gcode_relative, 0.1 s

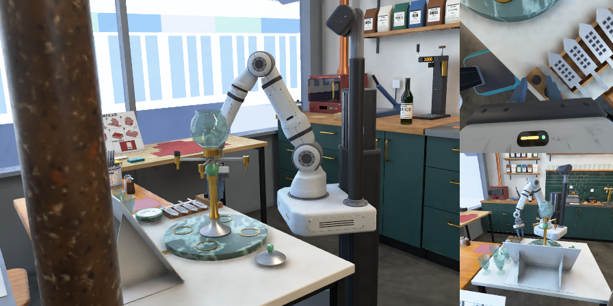R 429 -72 49, 5 26 -97, 98 -18 0, 38. Base. Camera 495 1560 557, -8 -98 -20, -99 9 -5

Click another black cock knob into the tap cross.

G91 G1 X-0.5 Y-0.7 Z-3.3
